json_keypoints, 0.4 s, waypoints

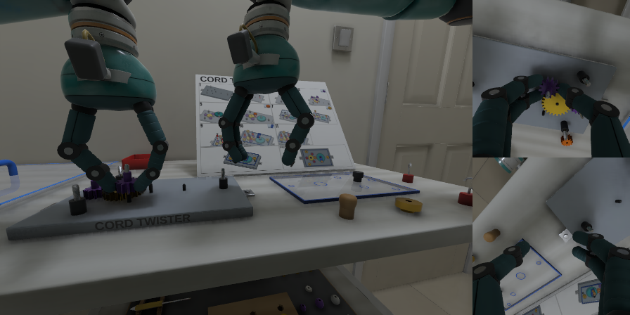R 413 -103 74, 1 0 -100, 61 79 0, 57, tips 0 -38 145, 12 36 147, -12 36 147. L 409 81 46, 0 -2 -100, -16 99 -2, 18, tips 0 17 145, 12 -19 146, -12 -18 146. Base. Head -11 9. Camera 177 -18 107, 97 -19 -16, -19 -98 0
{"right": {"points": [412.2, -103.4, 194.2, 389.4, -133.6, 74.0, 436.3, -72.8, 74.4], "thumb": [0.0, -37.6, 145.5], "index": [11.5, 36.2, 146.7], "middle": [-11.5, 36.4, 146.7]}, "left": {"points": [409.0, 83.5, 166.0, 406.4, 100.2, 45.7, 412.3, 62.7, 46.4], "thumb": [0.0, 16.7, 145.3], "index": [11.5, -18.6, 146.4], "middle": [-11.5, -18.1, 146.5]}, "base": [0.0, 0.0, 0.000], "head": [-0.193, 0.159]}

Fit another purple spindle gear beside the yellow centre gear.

{"right": {"points": [412.6, -103.2, 194.1, 389.0, -133.6, 74.0, 436.9, -72.6, 74.2], "thumb": [0.0, -37.9, 145.5], "index": [11.5, 36.4, 146.7], "middle": [-11.5, 36.6, 146.7]}, "left": {"points": [416.9, 86.7, 165.9, 409.6, 93.2, 45.7, 412.7, 70.0, 46.6], "thumb": [0.0, 8.7, 142.2], "index": [11.5, -12.6, 144.4], "middle": [-11.5, -12.4, 144.5]}, "base": [0.3, 0.0, 0.000]}
